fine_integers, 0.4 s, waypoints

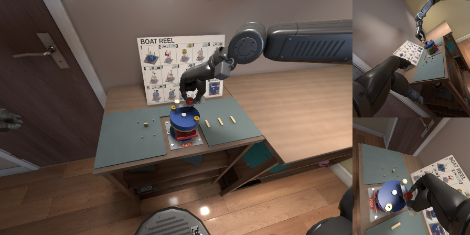R 476 -153 169, 0 0 -100, 67 74 0, 9, tips 13 30 124, 15 63 125, 7 45 63, -10 43 56, -22 42 51. L 389 344 187, 21 -45 -87, -37 78 -50, 96, tips 15 12 123, 21 -106 124, 4 -106 125, -13 -107 122, -28 -104 102. Base. Head -13 40. Camera 156 -19 461, 63 -17 -76, -22 -97 4
47637,-15314,16888,-11206,-29305,-2,919,1311,2964,12414,1520,6282,12534,693,4485,6266,-1050,4258,5582,-2215,4178,5064,38873,34428,18650,-6358,28598,-7682,9600,1508,1199,12309,2108,-10567,12423,399,-10622,12529,-1253,-10687,12155,-2814,-10439,10221,0,0,0,-2267,6973

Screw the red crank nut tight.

47525,-15131,16831,-19943,-24204,61,0,1911,4864,11814,1819,4479,11927,687,4504,6329,-978,4204,5625,-2140,4085,5110,38873,34513,18625,-6456,28624,-7621,9600,1508,1198,12309,2108,-10567,12423,399,-10622,12529,-1253,-10687,12155,-2814,-10439,10221,-40,5,4,-2296,6972
